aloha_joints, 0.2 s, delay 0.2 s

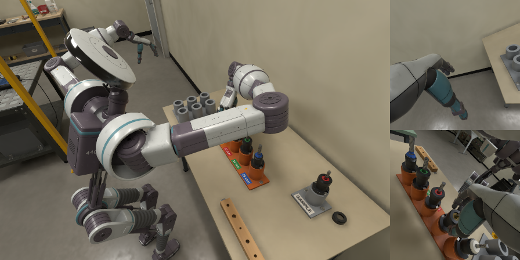R joints 130 35 -104 96 125 -104 -128, 636 -141 164, 1 1 -100, -99 -14 -1, 55, tips 21 20 153, 34 96 155, 9 96 154. L joints 98 96 -49 110 88 -71 16, 603 587 330, 0 0 -100, -100 0 0, 119, tips 22 14 152, 30 -130 154, 6 -130 154. Torso joints 385. Camera -47 -740 916, 44 59 -68, 74 -66 -10
[1.706, 1.673, -0.854, 1.916, 1.542, -1.231, 0.285, 1.00, 0.022, 0.014, 0.152, 0.030, -0.130, 0.154, 0.006, -0.130, 0.154, 2.272, 0.619, -1.809, 1.667, 2.188, -1.816, -2.243, 0.47, 0.021, 0.020, 0.153, 0.034, 0.096, 0.155, 0.009, 0.096, 0.154, 0.385]

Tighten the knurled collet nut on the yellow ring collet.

[1.704, 1.673, -0.855, 1.917, 1.541, -1.228, 0.286, 1.00, 0.022, 0.014, 0.152, 0.030, -0.130, 0.154, 0.006, -0.130, 0.154, 2.386, 0.525, -1.956, 1.739, 2.045, -1.881, -2.684, 0.46, 0.021, 0.020, 0.153, 0.034, 0.096, 0.155, 0.009, 0.096, 0.154, 0.386]
